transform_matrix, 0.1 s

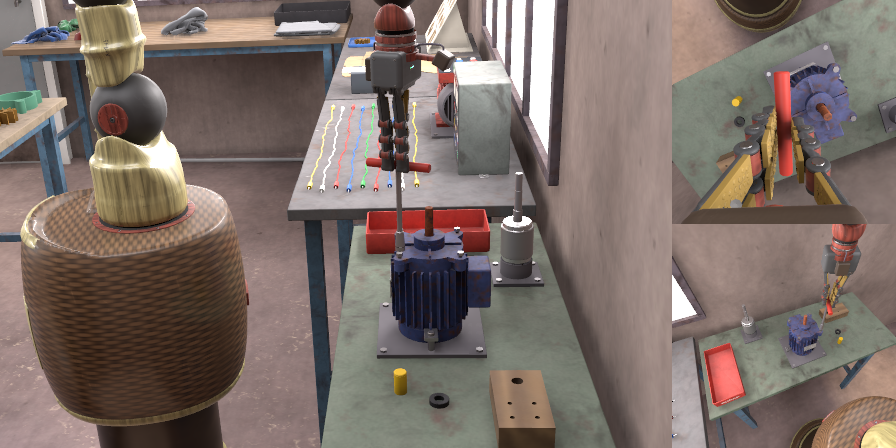R 461 -183 353, 0 0 -100, 59 80 0, 13. Base. Camera 153 -1464 796, 14 91 -39, 98 -18 -5
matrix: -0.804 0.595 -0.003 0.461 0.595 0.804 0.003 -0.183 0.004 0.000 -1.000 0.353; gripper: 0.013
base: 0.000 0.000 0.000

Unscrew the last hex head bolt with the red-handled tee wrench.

matrix: -0.743 0.669 -0.003 0.472 0.669 0.743 0.002 -0.201 0.004 -0.001 -1.000 0.357; gripper: 0.000
